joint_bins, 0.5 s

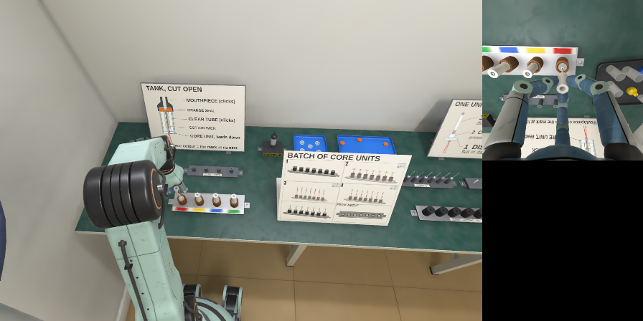R joints -14 14 114 -3 43 -44, 395 102 126, -1 0 -100, 50 87 -1, 14, tips 0 -16 146, 13 7 147, -12 7 146. Torso joints 218. Base. Camera -31 -171 996, 54 4 -84, 4 -100 -2

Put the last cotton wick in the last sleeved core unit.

128 137 131 127 115 129 0 128 128 128 128 128 128 128 128 128 128 128 128 128
